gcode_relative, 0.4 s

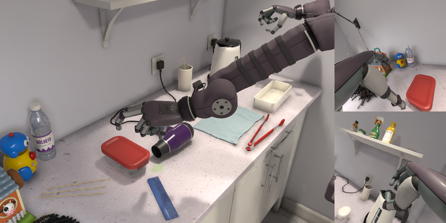R 679 -259 317, 51 45 -73, 74 21 64, 8, tips 16 24 122, 16 60 123, 7 35 79, -9 32 70, -22 32 62. L 624 579 210, 54 10 -83, -55 -71 -45, 113, tips 15 22 138, 24 -107 141, 6 -107 141, -9 -32 70, -22 -31 62. Camera 109 1072 689, 56 -66 -51, -76 -65 0

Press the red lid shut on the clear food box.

T1 G91 G1 X0.5 Y0.5 Z-0.2 A0.0 B0.0 C0.0 S7.8
T2 G91 G1 X-2.2 Y1.4 Z2.1 A0.7 B-0.2 C-0.8 S114.2
